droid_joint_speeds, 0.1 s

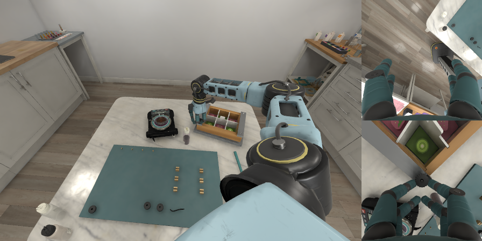R joints 56 76 -70 83 -96 76 27, 451 -490 96, 0 0 -100, -93 36 0, 18, tips 18 -17 132, 19 18 131, -19 6 128, -19 -10 128. L joints 169 68 -135 102 121 -115 109, 359 371 475, 0 0 -100, -19 -98 0, 112, tips 19 66 131, 19 -66 131, -19 -66 131, -19 66 131. Torso joints 810. Base. Head -43 46. Camera 112 -55 652, 51 -48 -71, -68 -73 0

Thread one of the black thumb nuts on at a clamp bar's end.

[-0.01, -0.12, 0.11, -0.25, -0.02, 0.07, 1.98, 0.97, -0.001, -0.012, 0.000, 0.000, 0.015, 0.006, 0.000, 0.009, 0.003, 0.000, -0.009, 0.003, 0.01, 0.01, 0.00, 0.01, 0.00, -0.01, 0.00, 0.00, 0.000, 0.000, 0.000, 0.000, 0.000, 0.000, 0.000, 0.000, 0.000, 0.000, 0.000, 0.000, 0.000, 0.000, 0.000, 0.00, 0.00, 0.00]
